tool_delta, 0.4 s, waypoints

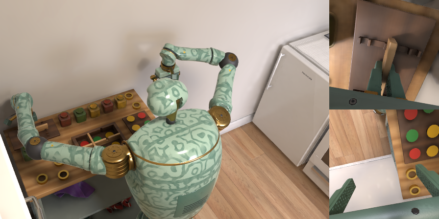R 119 1173 1316, 0 100 0, -85 0 -52, 110. L -517 1351 1114, 0 100 1, -51 0 86, 9. Base. Camera 2238, 7 71 70, 100 -10 0

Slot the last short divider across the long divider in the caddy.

R500500500 L500500469500500500491 B500500500
